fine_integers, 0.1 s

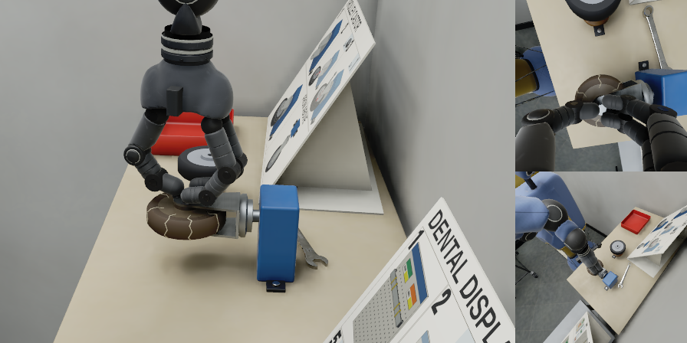R 599 -124 101, -1 1 -100, 96 -26 -1, 2, tips 0 -14 158, 15 10 159, -15 10 159. Base. Camera 655 -967 494, 4 92 -39, 100 -2 4
59927,-12352,10061,-24880,-19012,-4,186,0,-1391,15759,1517,1048,15945,-1517,1042,15933,0,0,0

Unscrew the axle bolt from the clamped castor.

59932,-12371,9984,-24875,-19010,-6,1838,0,-2191,15959,1517,1960,15993,-1517,1955,15982,6,2,-1
